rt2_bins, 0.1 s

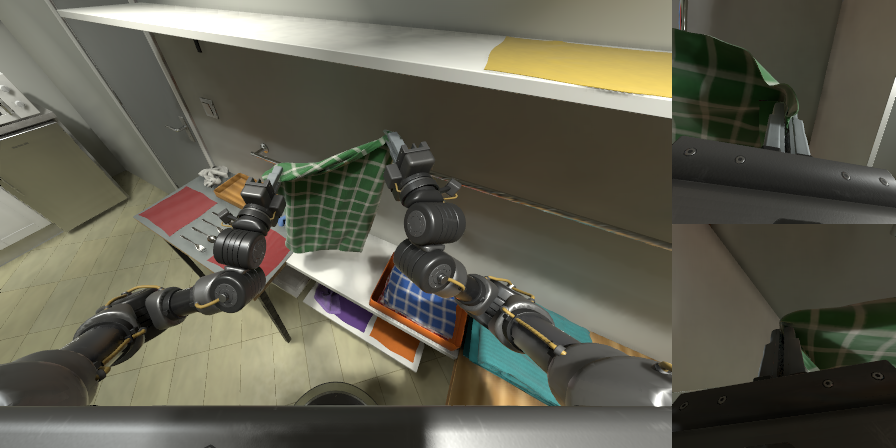R 578 -121 595, 96 21 20, 21 0 -98, 3. L 579 141 511, 97 -20 14, -13 3 99, 3. Base. Head 0 49. Camera 128 1 838, 66 0 -75, 0 -100 0

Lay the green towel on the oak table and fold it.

0 128 128 128 128 128 128 243 128 128 128 128 128 128 255 128 128 125 128 128
